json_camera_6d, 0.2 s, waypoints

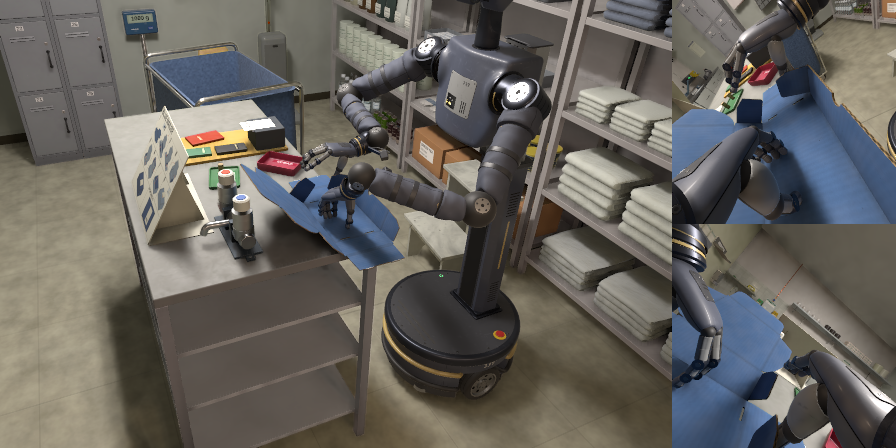R -50 -151 1727, -60 78 17, -67 -38 -63, 96, tips 15 -13 123, 21 104 125, 4 106 125, -13 107 122, -28 105 102. L 14 -14 1632, -3 83 55, 57 47 -68, 56, tips 15 -13 124, 20 -83 125, 4 -85 125, -13 -86 122, -28 -88 109. Base. Camera 1748, 2 -84 -55
{"right": {"position": [-0.050, -0.151, 1.727], "rotation": [0.426, 0.501, -0.754, -0.673, -0.381, -0.633], "gripper": 0.096, "thumb": [0.015, -0.013, 0.123], "index": [0.021, 0.104, 0.125], "middle": [0.004, 0.106, 0.125], "ring": [-0.013, 0.107, 0.122], "little": [-0.028, 0.105, 0.102]}, "left": {"position": [0.014, -0.014, 1.632], "rotation": [0.820, -0.293, 0.491, 0.571, 0.466, -0.676], "gripper": 0.056, "thumb": [0.015, -0.013, 0.124], "index": [0.020, -0.083, 0.125], "middle": [0.004, -0.085, 0.125], "ring": [-0.013, -0.086, 0.122], "little": [-0.028, -0.088, 0.109]}, "base": [0.000, 0.000, 0.000]}

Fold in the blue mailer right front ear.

{"right": {"position": [-0.021, -0.121, 1.694], "rotation": [0.394, 0.509, -0.765, -0.711, -0.358, -0.605], "gripper": 0.096, "thumb": [0.016, -0.012, 0.123], "index": [0.021, 0.106, 0.125], "middle": [0.004, 0.106, 0.125], "ring": [-0.013, 0.107, 0.122], "little": [-0.028, 0.105, 0.102]}, "left": {"position": [0.016, -0.004, 1.637], "rotation": [0.814, -0.303, 0.496, 0.581, 0.455, -0.675], "gripper": 0.060, "thumb": [0.015, -0.010, 0.124], "index": [0.021, -0.084, 0.126], "middle": [0.004, -0.085, 0.125], "ring": [-0.013, -0.086, 0.122], "little": [-0.027, -0.088, 0.109]}, "base": [0.000, 0.000, 0.001]}
